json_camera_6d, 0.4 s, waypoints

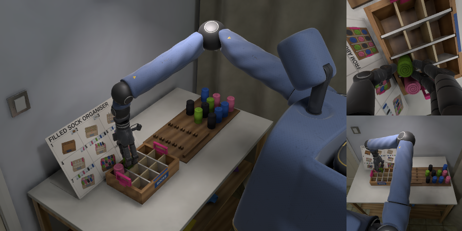R -206 192 1644, 3 83 56, 50 47 -73, 35, tips 0 -29 177, 15 29 178, -15 28 178. Base. Camera 1960, 0 -83 -56
{"arm": {"position": [-0.206, 0.192, 1.644], "rotation": [0.863, -0.303, 0.403, 0.503, 0.467, -0.727], "gripper": 0.035, "thumb": [0.000, -0.029, 0.177], "index": [0.015, 0.029, 0.178], "middle": [-0.015, 0.028, 0.178]}, "base": [0.000, 0.000, 0.000]}

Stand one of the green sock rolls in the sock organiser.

{"arm": {"position": [-0.206, 0.197, 1.647], "rotation": [0.864, -0.301, 0.404, 0.503, 0.469, -0.726], "gripper": 0.020, "thumb": [0.000, -0.026, 0.176], "index": [0.015, 0.027, 0.177], "middle": [-0.015, 0.026, 0.178]}, "base": [0.000, 0.000, 0.000]}
